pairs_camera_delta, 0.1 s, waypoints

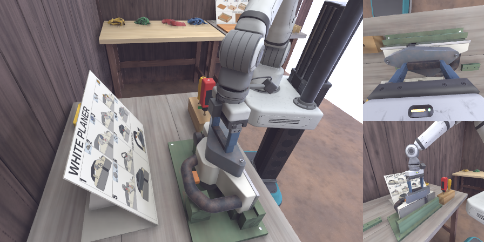R 107 38 520, -4 77 63, 23 62 -75, 84. Base. Camera 537, 4 -78 -63

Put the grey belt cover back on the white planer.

position x=+0 y=+1 z=+1 rotation rx=-0.3 ry=+0.1 rz=+0.4 grip=+11
